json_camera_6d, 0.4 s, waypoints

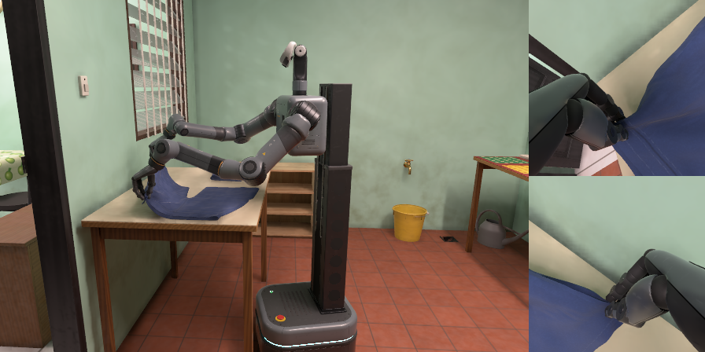R -542 -78 1909, -1 97 23, -100 -2 6, 1, tips 17 35 125, 24 52 125, 6 53 125, -13 47 121. L -480 78 1517, 0 97 23, 100 1 -7, 0, tips 17 -37 124, 24 -54 125, 6 -53 125, -13 -48 121. Base. Camera 520, 0 -97 -23
{"right": {"position": [-0.542, -0.078, 1.909], "rotation": [-0.060, 0.228, -0.972, -0.998, -0.023, 0.057], "gripper": 0.001, "thumb": [0.017, 0.035, 0.125], "index": [0.024, 0.052, 0.125], "middle": [0.006, 0.053, 0.125], "ring": [-0.013, 0.047, 0.121]}, "left": {"position": [-0.480, 0.078, 1.517], "rotation": [0.068, -0.231, 0.971, 0.998, 0.012, -0.068], "gripper": 0.000, "thumb": [0.017, -0.037, 0.124], "index": [0.024, -0.054, 0.125], "middle": [0.006, -0.053, 0.125], "ring": [-0.013, -0.048, 0.121]}, "base": [0.000, 0.000, 0.000]}

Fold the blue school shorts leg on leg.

{"right": {"position": [-0.508, -0.113, 1.898], "rotation": [-0.058, 0.228, -0.972, -0.998, -0.018, 0.055], "gripper": 0.000, "thumb": [0.022, 0.076, 0.104], "index": [0.022, 0.028, 0.114], "middle": [0.006, 0.042, 0.118], "ring": [-0.012, 0.047, 0.120]}, "left": {"position": [-0.462, 0.058, 1.513], "rotation": [0.069, -0.232, 0.970, 0.998, 0.009, -0.069], "gripper": 0.000, "thumb": [0.023, -0.076, 0.104], "index": [0.022, -0.030, 0.113], "middle": [0.006, -0.041, 0.119], "ring": [-0.012, -0.048, 0.121]}, "base": [0.000, 0.000, 0.000]}
